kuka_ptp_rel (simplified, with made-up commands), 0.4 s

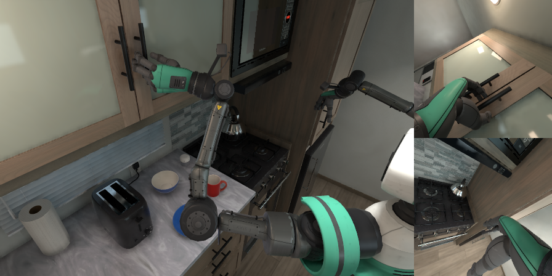R joints 116 25 -90 73 -98 83 -132, 586 -82 468, 0 0 -100, 100 0 0, 96, tips 15 -12 123, 21 106 124, 4 106 125, -13 107 122, -28 104 102. L joints 100 82 -44 103 -3 -89 129, 321 628 808, 76 61 24, 64 -76 -9, 30, tips 15 -26 124, 23 -71 125, 6 -71 125, -10 -40 66, -21 -39 59. Torso joints 421. Camera -325 522 983, 82 -7 -56, -8 -100 0

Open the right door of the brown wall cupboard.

R: PTP_REL {A1 -0.15, A2 -0.27, A3 -0.05, A4 -0.57, A5 0.00, A6 -0.13, A7 -0.29}
L: PTP_REL {A1 0.01, A2 -1.29, A3 -0.12, A4 -1.90, A5 -0.90, A6 1.00, A7 -0.11}
L: GRIP(27.7)
L: SET_thumb({thumb_x 0.2, thumb_y -1.7, thumb_z -0.4})
L: SET_index({index_x 0.4, index_y 2.7, index_z -0.7})
L: SET_middle({middle_x 0.0, middle_y 3.2, middle_z 0.8})
L: SET_ring({ring_x 0.4, ring_y -0.5, ring_z 0.4})
L: SET_little({little_x -0.3, little_y -0.1, little_z -0.4})
